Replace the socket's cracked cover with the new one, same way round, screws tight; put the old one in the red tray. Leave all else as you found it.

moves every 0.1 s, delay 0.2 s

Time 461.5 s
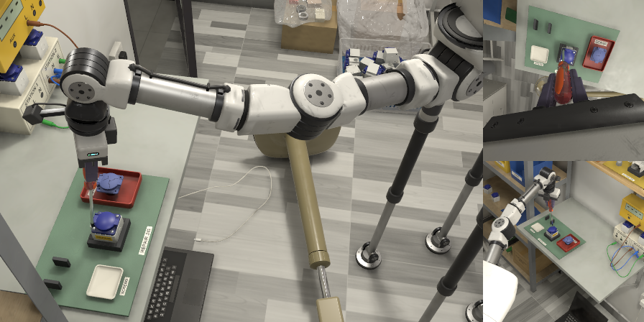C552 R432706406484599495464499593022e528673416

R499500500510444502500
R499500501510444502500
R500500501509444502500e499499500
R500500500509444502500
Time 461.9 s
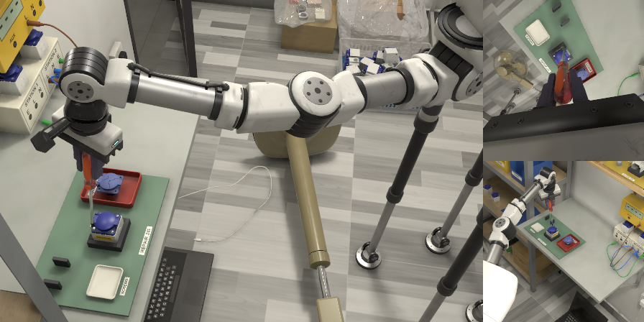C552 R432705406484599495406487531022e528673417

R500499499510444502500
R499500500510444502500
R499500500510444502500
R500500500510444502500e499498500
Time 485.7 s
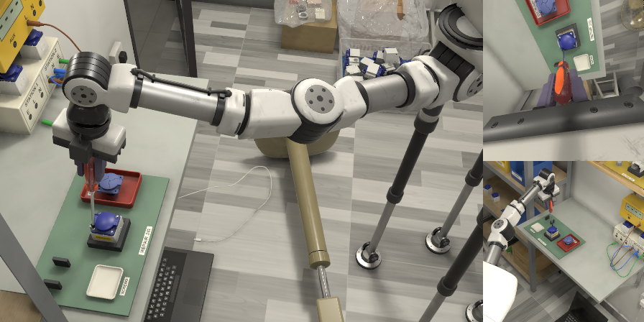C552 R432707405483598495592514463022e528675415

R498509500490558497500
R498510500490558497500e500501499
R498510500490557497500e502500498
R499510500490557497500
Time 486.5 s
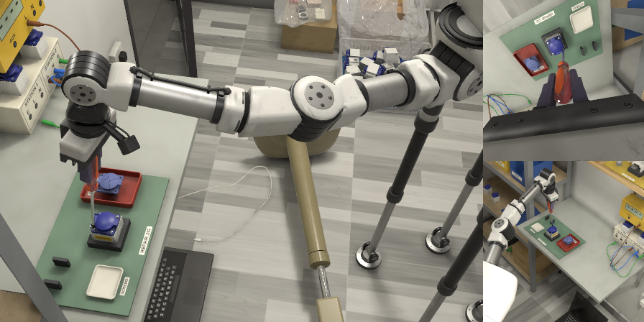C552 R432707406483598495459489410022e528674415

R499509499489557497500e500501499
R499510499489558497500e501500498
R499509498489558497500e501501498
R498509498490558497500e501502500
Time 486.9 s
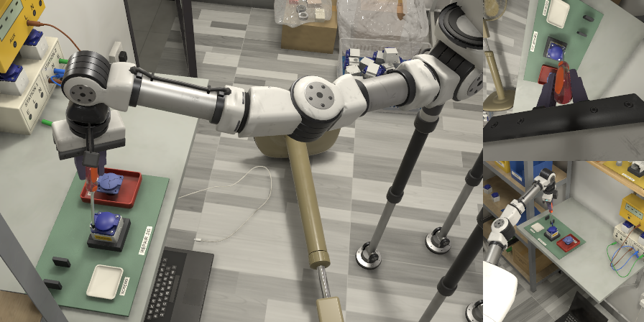C552 R432707406484599495404483478022e528674415

R498509498490557497500e501502500
R498509499489557498500e501503498
R498509499489558498500e501504498
R498509498490558498500e501503498
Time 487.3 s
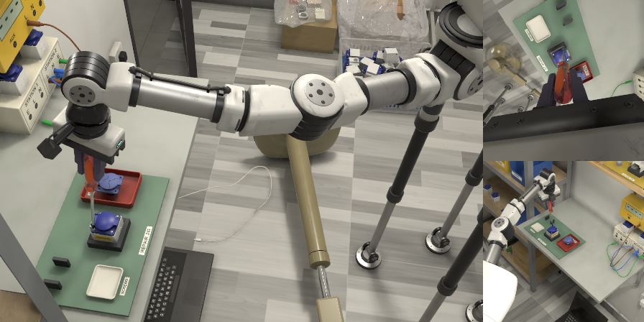C552 R432707406484599495413488547022e528673415

R498509498490554498500
R498509498494535499500
R497509499497515499500
R497509499
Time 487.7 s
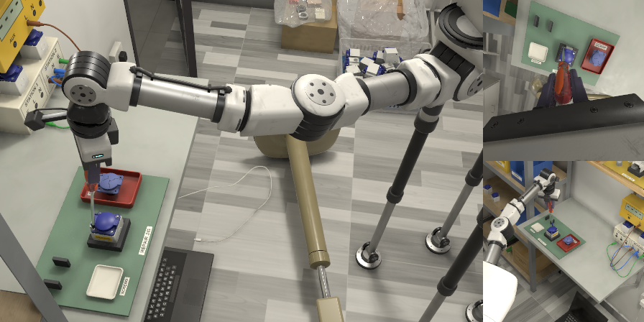C552 R432707406484599495469500595022e529673415

hold
hold
R498505499
R499501499
R500498499
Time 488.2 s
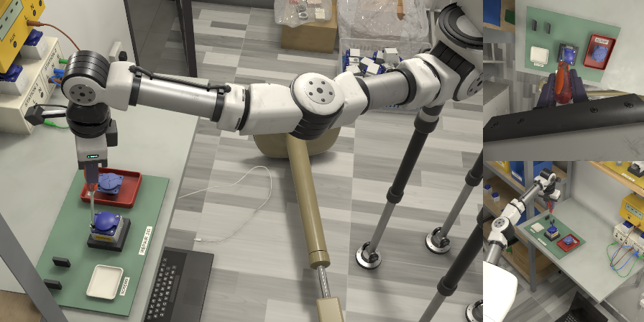C552 R432707406484599495474501597022e528673416

R500496500500497501500
R500495500503478502500
R500497501507458502500
R500500500510446502500
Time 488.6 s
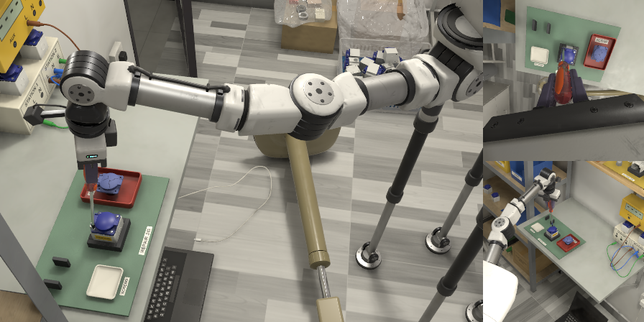C552 R432707405484599495473501596022e529672415

R500501501510444502500e498498501
R500500500510444502500
R500499500510444502500
R499499500510444502500
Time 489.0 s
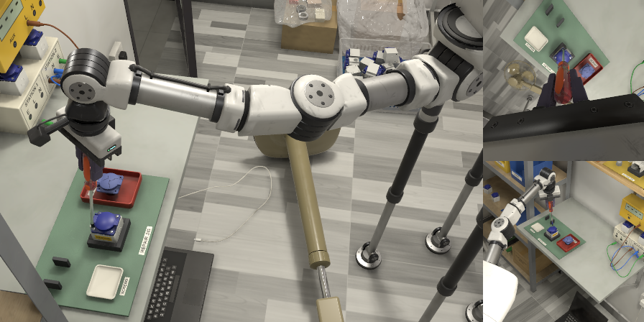C552 R432706406484599495419490558022e529673415

R499500501510444501500
R499500501509444501500
R500500500509444502500e499498500
R500500499509443502500
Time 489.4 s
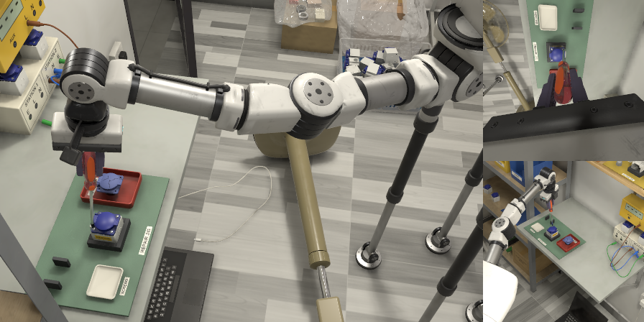C552 R432706406484599495403484481022e528673417

R500500498510443502500
R499500500510444502500
R500500500510444502500
R501500499510444502500e501500497
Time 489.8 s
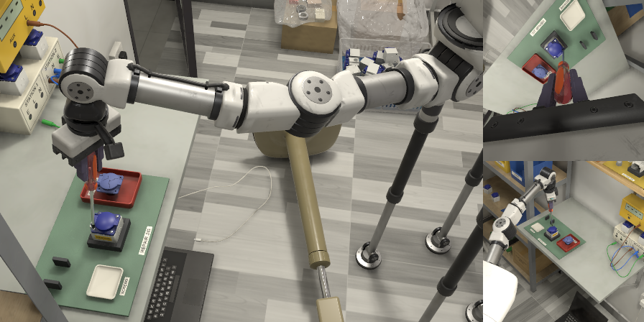C552 R432706405484599495457489410022e527673418

R501500498510444502500
R500499499510444502500
R500500500510443502500
R501500500509443502500
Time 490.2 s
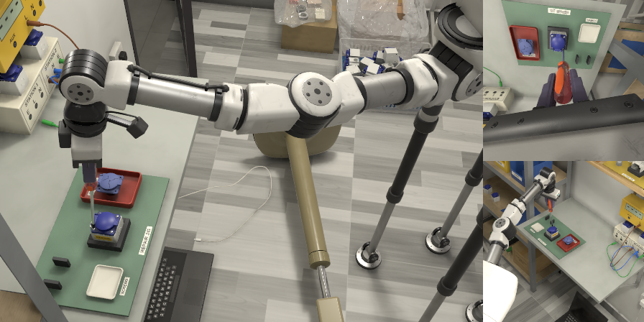C552 R432706405484599495535501406022e528673417

R501500500510444502500e501500497
R501500500510444502500
R501499499510444502500
R501500500510444502500
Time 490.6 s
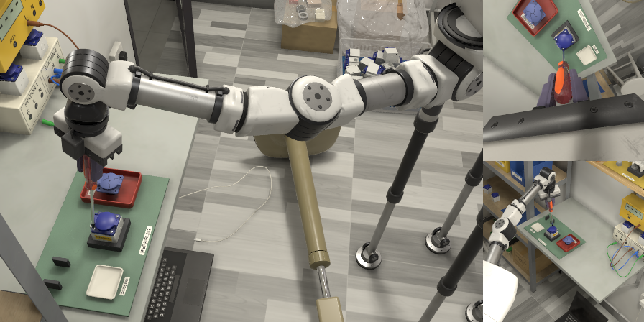C552 R432706405484599495591513461022e528674416

R501500500509447502500
R501500501506466501500
R500500500502486500500
R500500500
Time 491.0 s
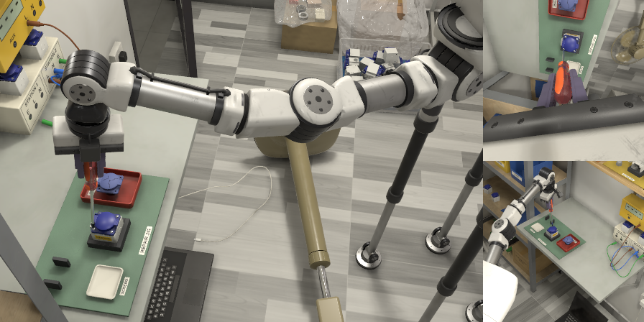C552 R432706405484599495592517536022e528675415

hold
hold
hold
R500502500
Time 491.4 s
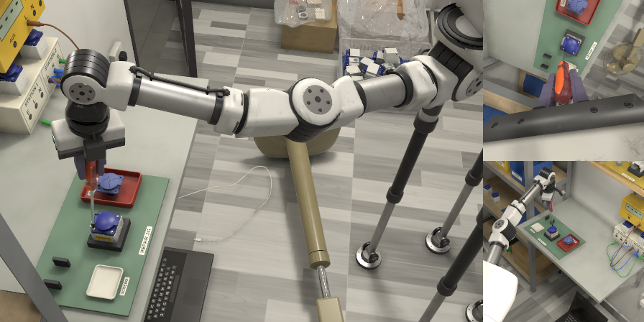C552 R432706405484599495590516541022e528675416

R500504499
R499506499e503501497
R499507499
R499508499500503500500
R498509499496522499500
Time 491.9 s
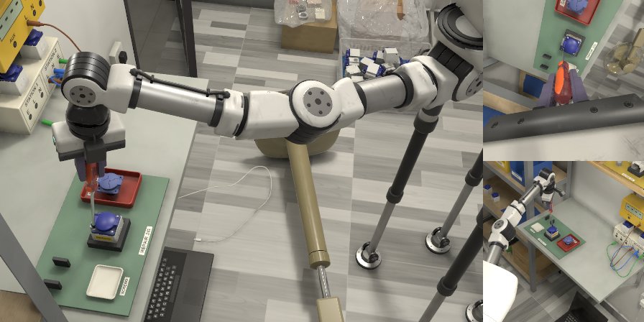C552 R432707405484599495590516541022e528676415

R497509499493543498500
R497509500491554498500
R497509500490557498500
R498509500490558498500e499500499
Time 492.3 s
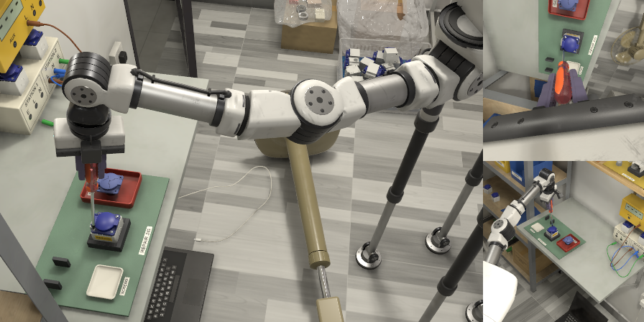C552 R432707405484599495598517512022e528676415

R498509500490558497500e500499500
R498509500490557497500
R498509500490557497500
R498509499490558497500
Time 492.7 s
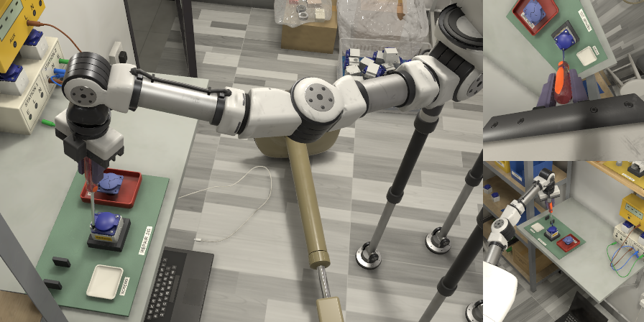C552 R432707405483598495570508429022e528675415

R498509499490558497500
R498509500490558497500
R499509500490558497500e500500499
R499509499490557497500e501499499
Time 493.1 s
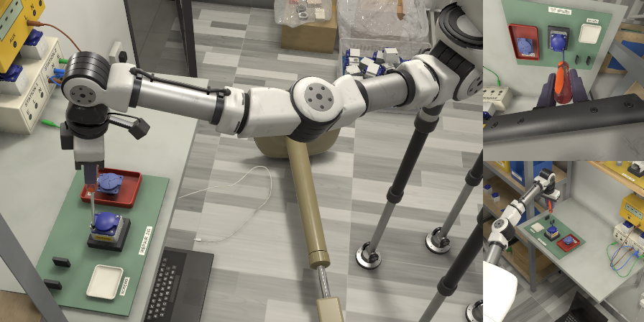C552 R432707405484599495498495400022e528675416

R499509499490557497500e501501499
R499509499490558497500e500502500
R499509499489558497500e500502499
R499509498490557497500e501503499
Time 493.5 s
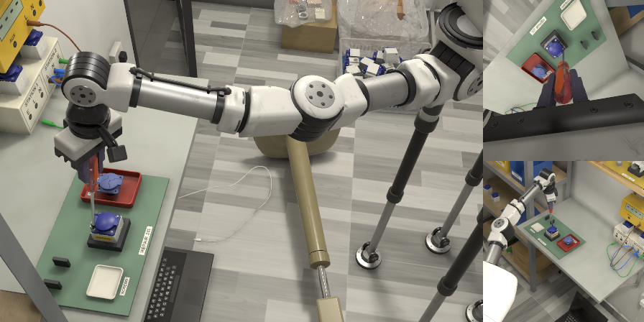C552 R432707406484599495434486426022e528674415

R499509498490557497500e501503499
R499509498489558497500e501503498
R499509498489558498500e500503497
R498509498490557498500e500503498
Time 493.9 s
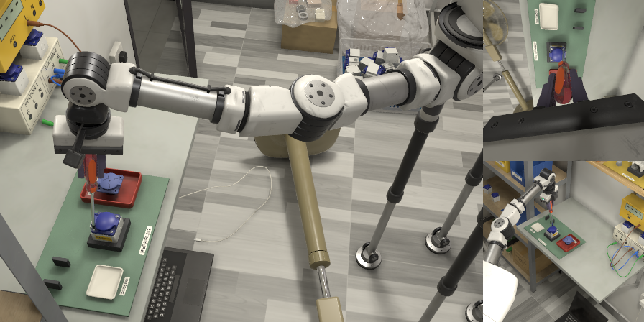C552 R432708406484599496402484509022e529673415

R498509498490557498500e500502498
R497509498489558498500
R498509498490554498500
R497509498493535499500
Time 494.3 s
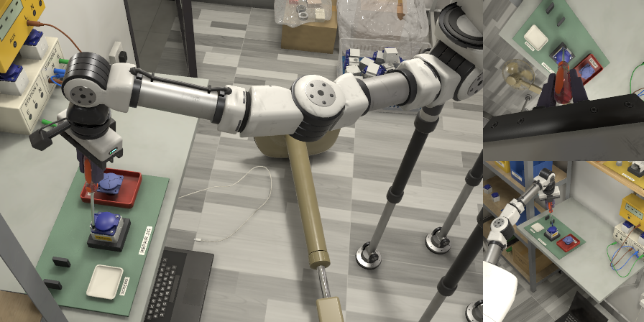C552 R432708406484599496430492571022e529673415

R497509499497515500500
hold
hold
R498504499
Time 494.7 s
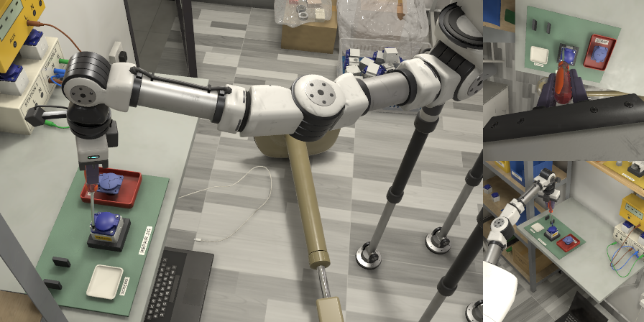C552 R432708405484599495474501597022e529673415

R499500499
R499497499
R500495499500497500500
R500495500503478501500
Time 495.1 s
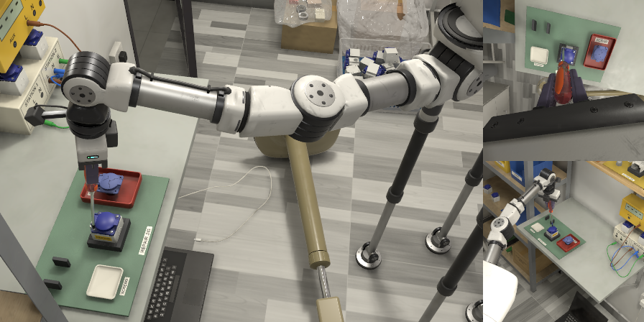C552 R432707405484599495475501597022e529673415

R500498501507457502500
R500500501509446502500e500499500
R500500500510444502500
R499499500510444502500
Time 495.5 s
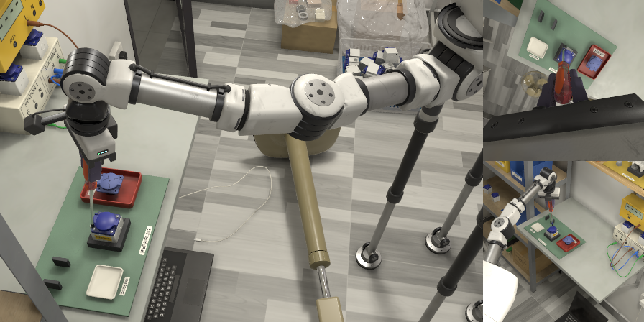C552 R432706406484599495432493573022e529673415

R499500500510444502500
R499500501509444502500
R500500500509444502500e499498500
R500500500510444502500
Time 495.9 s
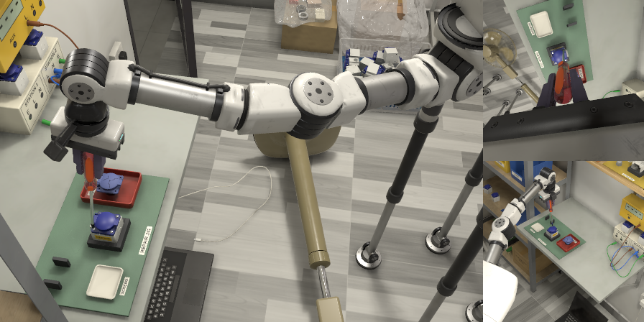C552 R432706406484599495402485511022e528673416

R500499499510444502500
R499500500510444502500
R499500500510443502500
R500500500510443502500e499499500
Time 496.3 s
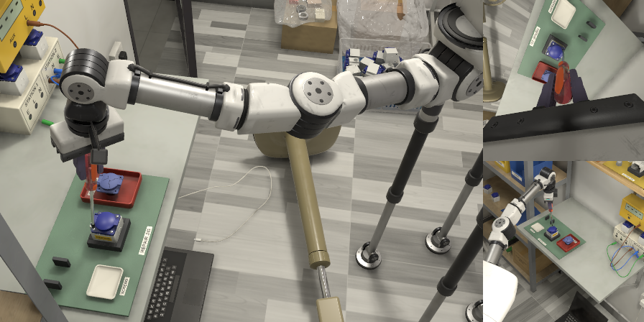C552 R432706405484599495425485435022e528673416

R501500499510444501500
R500500499510444502500
R500500500510444502500
R500500499509444502500
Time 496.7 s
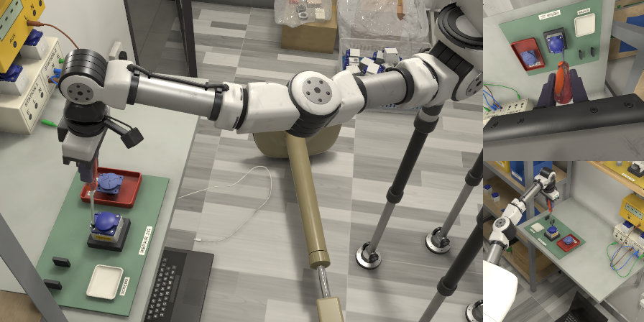C552 R432706405485599496496495400022e528673417

R501499499510444502500e500499498
R501500500510444502500
R501499499510443502500
R501500500510443502500
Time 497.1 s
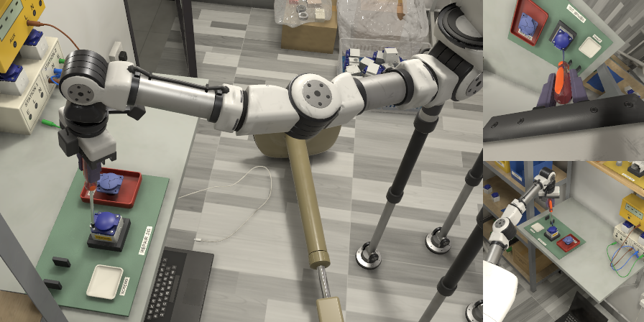C552 R432706405484599495569508428022e528674417

R501500500510444502500e501500497
R501500500510444502500
R501499500509447502500
R501500500506466501500
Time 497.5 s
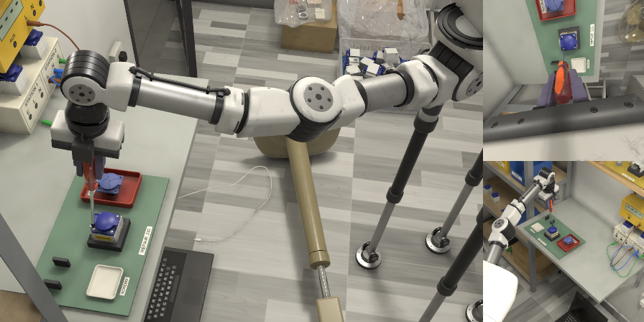C552 R432706405484599495598517511022e528674415

hold
R500500499500498500500
hold
R500500500
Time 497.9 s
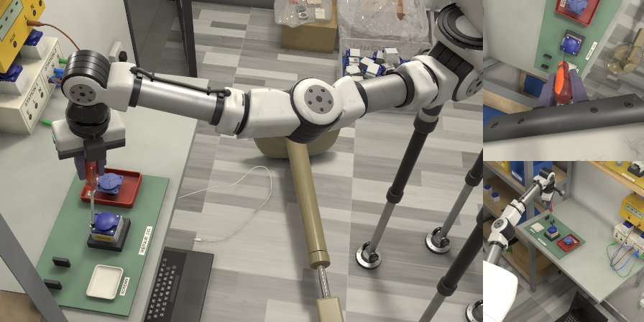C552 R432706405484599495590517540022e528675415

R500501501500500500500
R500502500
R500504500
R499507500
R499509500
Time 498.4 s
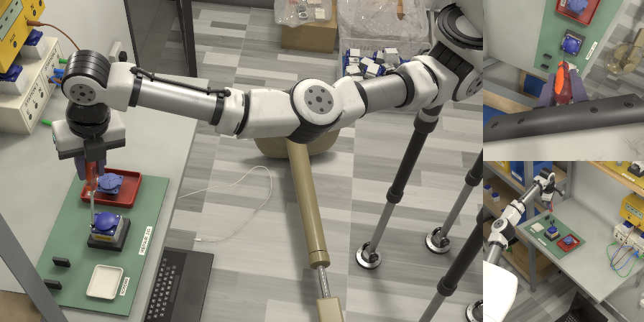C552 R432707405484599495590517540022e528675415

R498512499500502500500
R498511499498514499500
R497511499495528498500
R497511500494537498500
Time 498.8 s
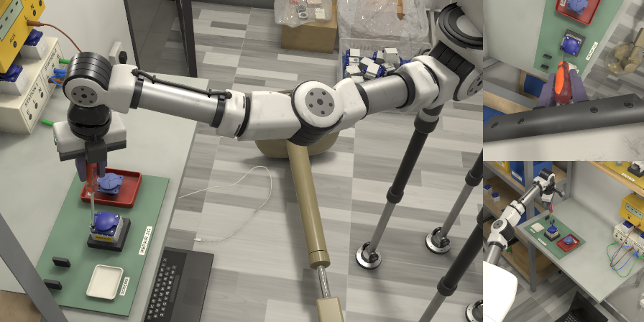C552 R432708405483598495591517538022e528676414

R497511499494537498500e501500499
R498511499496526498500e501501499
R498511499498513499500
R498511500499506499500
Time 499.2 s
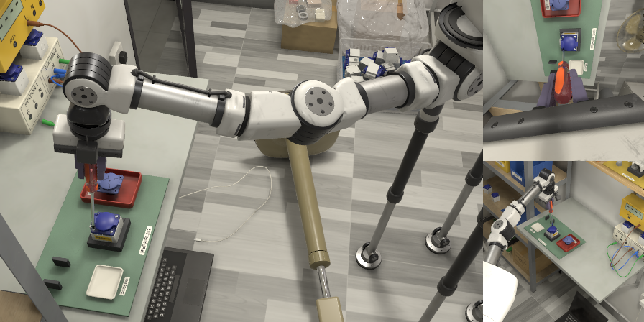C552 R432708405483598495598516491022e528675415

R498511499500504499500
R497511499500504499500
R497511499500504499500
R497511500499504499500
